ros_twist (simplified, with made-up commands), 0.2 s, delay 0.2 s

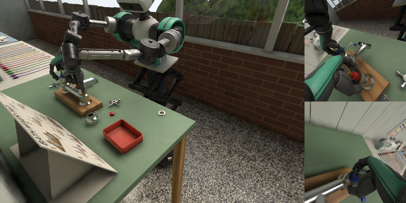R 617 -92 965, -1 -1 -100, 67 -74 0, 46, tips 15 16 124, 24 77 125, 7 77 125, -10 40 66, -22 39 60. L 616 87 964, 0 0 -100, 30 95 0, 46, tips 15 -15 125, 24 -76 126, 6 -77 125, -10 -40 66, -22 -39 60. Base. Camera 943 839 1380, -61 -56 -56, -66 75 -4

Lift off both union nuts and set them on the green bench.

right_twist: {linear: {x: 0.001, y: -0.004, z: 0.002}, angular: {x: 0.04, y: 0.01, z: 0.80}}
right_gripper: {position: 0.025}
right_thumb: {thumb_x: 0.000, thumb_y: 0.019, thumb_z: -0.005}
right_index: {index_x: -0.003, index_y: 0.030, index_z: 0.000}
right_middle: {middle_x: -0.002, middle_y: 0.024, middle_z: -0.003}
right_ring: {ring_x: 0.000, ring_y: 0.000, ring_z: 0.000}
right_little: {little_x: 0.000, little_y: 0.000, little_z: 0.000}
left_twist: {linear: {x: 0.002, y: 0.000, z: 0.001}, angular: {x: 0.00, y: -0.01, z: 0.55}}
left_gripper: {position: 0.025}
left_thumb: {thumb_x: 0.004, thumb_y: -0.021, thumb_z: -0.005}
left_index: {index_x: 0.000, index_y: -0.025, index_z: -0.002}
left_middle: {middle_x: 0.000, middle_y: -0.032, middle_z: -0.004}
left_ring: {ring_x: 0.000, ring_y: 0.000, ring_z: 0.000}
left_little: {little_x: 0.000, little_y: 0.000, little_z: 0.000}
cmd_vel: {linear: {x: 0.000, y: 0.000}, angular: {z: 0.00}}
